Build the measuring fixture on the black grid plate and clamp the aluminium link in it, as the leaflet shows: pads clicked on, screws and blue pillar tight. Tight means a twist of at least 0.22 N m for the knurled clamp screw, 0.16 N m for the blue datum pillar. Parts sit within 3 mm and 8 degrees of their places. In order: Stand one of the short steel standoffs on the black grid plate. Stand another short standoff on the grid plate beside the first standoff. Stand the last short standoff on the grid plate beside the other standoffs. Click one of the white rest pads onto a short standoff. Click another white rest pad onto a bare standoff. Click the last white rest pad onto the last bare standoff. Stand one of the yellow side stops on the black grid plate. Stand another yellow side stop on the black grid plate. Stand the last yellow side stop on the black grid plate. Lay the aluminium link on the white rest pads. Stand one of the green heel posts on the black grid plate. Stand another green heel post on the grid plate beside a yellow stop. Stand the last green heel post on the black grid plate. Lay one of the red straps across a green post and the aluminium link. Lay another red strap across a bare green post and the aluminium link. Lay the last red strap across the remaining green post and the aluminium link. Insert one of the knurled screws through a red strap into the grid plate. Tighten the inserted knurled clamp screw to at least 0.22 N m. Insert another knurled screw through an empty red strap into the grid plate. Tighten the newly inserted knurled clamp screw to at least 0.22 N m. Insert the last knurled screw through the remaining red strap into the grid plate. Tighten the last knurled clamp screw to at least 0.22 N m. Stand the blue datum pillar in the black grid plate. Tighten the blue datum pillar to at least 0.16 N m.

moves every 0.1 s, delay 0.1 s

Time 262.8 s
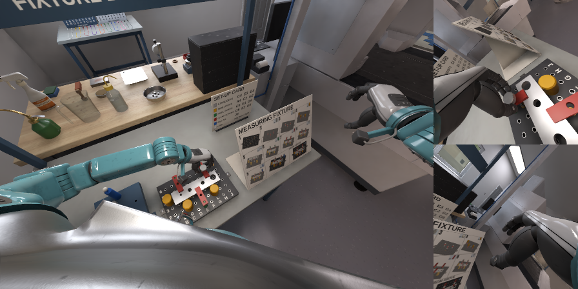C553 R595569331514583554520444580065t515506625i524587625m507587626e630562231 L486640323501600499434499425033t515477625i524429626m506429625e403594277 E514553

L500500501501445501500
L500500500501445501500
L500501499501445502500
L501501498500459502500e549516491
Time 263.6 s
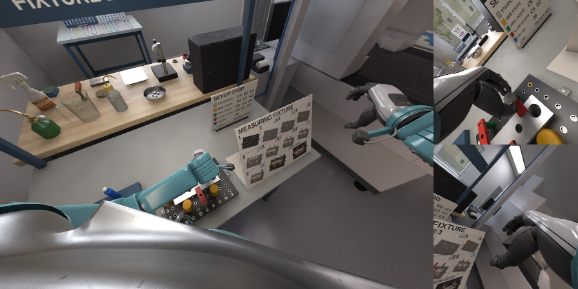C553 R595569331514583554520444580065t515506625i524587625m507587626e630562231 L486639323500600500536500407033t515477625i524429626m506429625e432609267 E514553

L500500500500501500500t500492500i500506500m500505500
Li500506500
L500500500500501500500t500496500i500506500m500505500
L500500500500502500500t500499499i500507500m500505500
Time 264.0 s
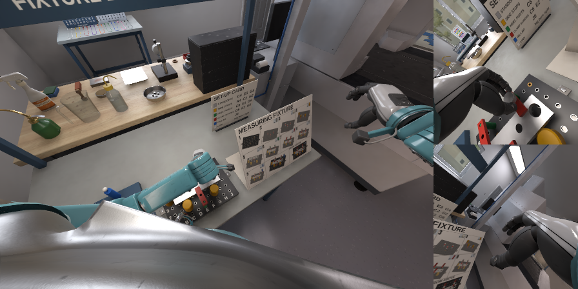C553 R595569331514583555520444580065t515506625i524587625m507587626e630562231 L486639323500600500535500406025t515473625i524434626m506433626e431609267 E514553

L500500500500503500500t500494498i499503499m500502499
L500501500500507500500t500487497i499504498m500503498
L500501500500525500500t501481495i499506497m500505497
L500500500500544500500t501480494i499508497m500507497
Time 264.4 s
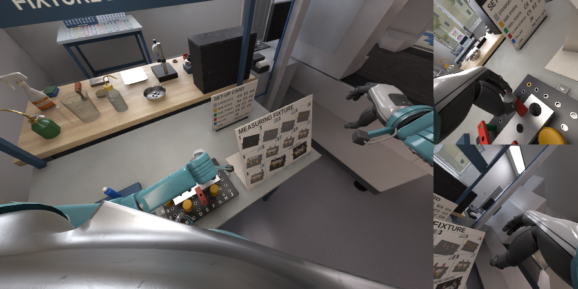C553 R595569331514583554520444580065t515506625i524587625m507587626e630562231 L486640323500600500525500403023t515472625i524435626m506435625e426608268 E514553

L499500501500554500500e442472519
L500500501500556499500t501482495i498509498
L500500501500556499500
L500500500499556499500
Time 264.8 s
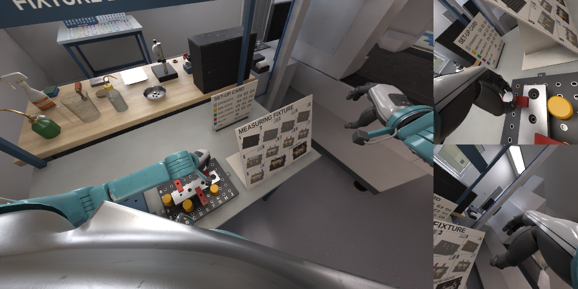C553 R595569331514583555520444580065t515506625i524587625m507587626e631562231 L486640323499600500451500413022t515472625i524435625m506435625e404595277 E514553

L500500500499555500500
L500500500499554499500e489460538
L500500500499552499500e499458543
L500500501500550499500e510463542
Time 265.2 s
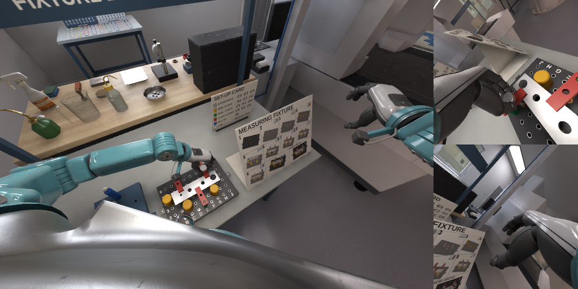C553 R595569331514583555520444580065t515506625i524587625m507587626e630562231 L486640322499600500403499475022t515472625i524435626m506435625e398578292 E514553

L500500501500551500500
L500500501500552500500
L500500501499554500500
L500500500499555500500
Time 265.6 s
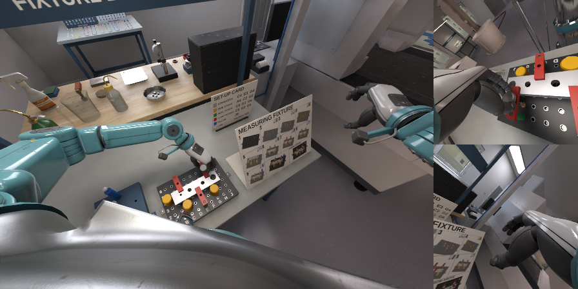C553 R595569331514583554520444580065t515506625i524587625m507587626e630562231 L486640323500600501407499538022t515471625i524435626m506435625e405573302 E514553

L501500500499556500500
L501500500500556500500e549495521
L501500499500556501500
L500500499500557501500
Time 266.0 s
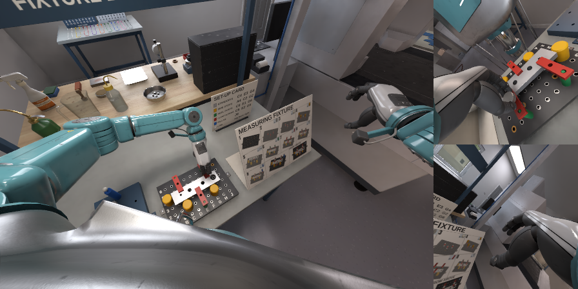C553 R595569331514583554520444580065t515506625i524587625m507587626e630562231 L486640323501600500463500593022t515471625i524435626m506434625e424573311 E514553

L500500499500557501500
L500500499501556501500
L500500499501542501500e524493504
L500500499500520501500
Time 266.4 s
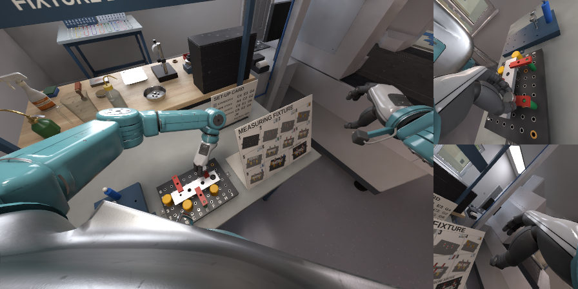C553 R595569331514583554520444580065t515506625i524587625m507587626e630562231 L486640323501600500543500590022t515471625i524435626m506435625e440570315 E514553

hold
hold
Lt501483495m500507498
L500500499500499500500t501492498i500504499m500503499
L500500499500494500500t500501500i500499500m500499500
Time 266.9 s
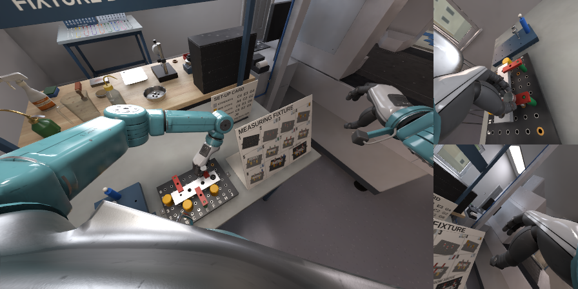C553 R595569331514583554520444580065t515506625i524587625m507587626e630562231 L486640323500600500558500582022t515472625i524435626m506435625e444569316 E514553

L499500500500476500500
L500500500500456500500t500501500i499498500m500498500
L500500500500446500500t500501500i500498500m500498500
L499500500500444500500t501502500i500497500m500497500e458505492
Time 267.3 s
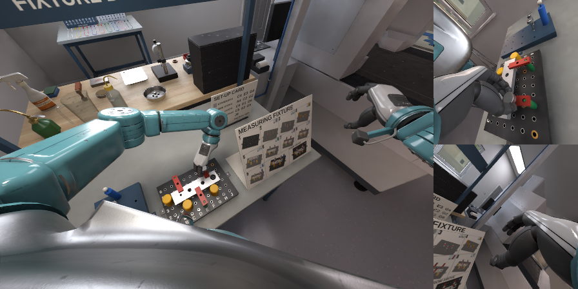C553 R595569331514583554520444580065t515506625i524587625m507587626e630562231 L486640323500600500518500598027t515474625i524433626m506432625e435572314 E514553

L499500500500444500500t500505500i500496500m500496500
L500500500500444499500t500503500m500498500
L500500500500444499500
L500500500500444499500
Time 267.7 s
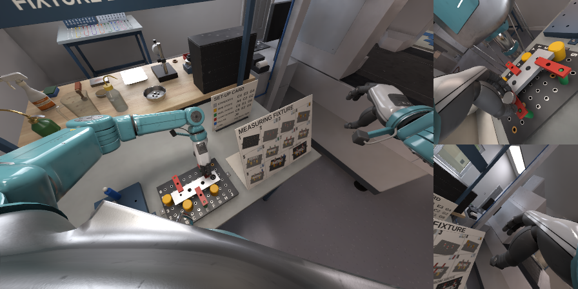C553 R595569331514583554520444580065t515506625i524587625m507587626e630562231 L486640323499600500449499586034t515478625i524429626m506429625e420573310 E514553

L500500500500446499500e458496478
L500500499500447500500i500501499
L500500499500449500500e471506474
L501500498500450499500e479524464
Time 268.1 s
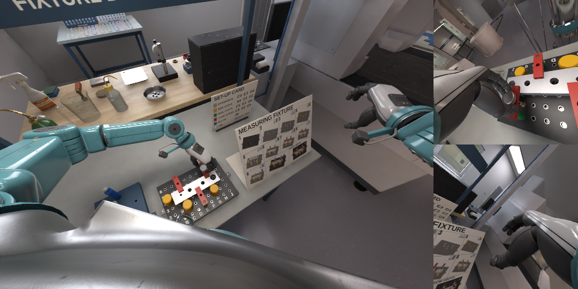C553 R595569331514583555520444580065t515506625i524587625m507587626e630562231 L486640323498600500401498514033t515478625i524429625m506429625e401574298 E514553

L502500498501448499500e490538456
L501500500501446500500e501542455
L500499501502444500500
L500499502502443500500
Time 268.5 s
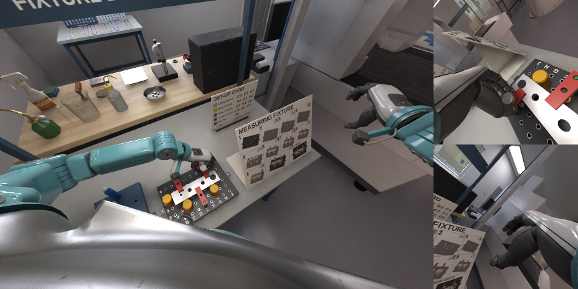C553 R595569331514583555520444580065t515506625i524587625m507587626e631562231 L486640322499600498413499451033t515478625i524430625m506429625e399586284 E514553

L501499502502443500500
L500499501501443500500
L500499499501457501500
L500499499501479501500
